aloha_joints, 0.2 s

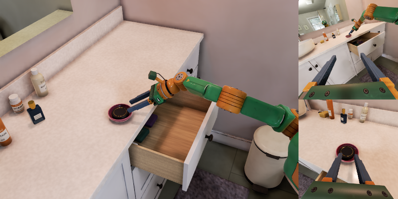R joints 118 13 115 68 113 48 -81, 530 -495 234, 80 -28 -53, -35 -94 -2, 39. L joints 26 32 23 134 -78 89 -22, 333 86 296, 39 -89 -21, -91 -36 -18, 80. Torso joints 649. Camera 623 288 918, -16 -75 -64, -97 24 -4
[0.462, 0.550, 0.396, 2.346, -1.368, 1.549, -0.378, 1.00, 2.054, 0.222, 2.004, 1.190, 1.967, 0.842, -1.409, 0.48, 0.649]

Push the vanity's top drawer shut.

[0.461, 0.550, 0.396, 2.345, -1.368, 1.549, -0.379, 1.00, 2.168, 0.144, 1.964, 1.526, 1.987, 0.973, -1.626, 0.09, 0.649]
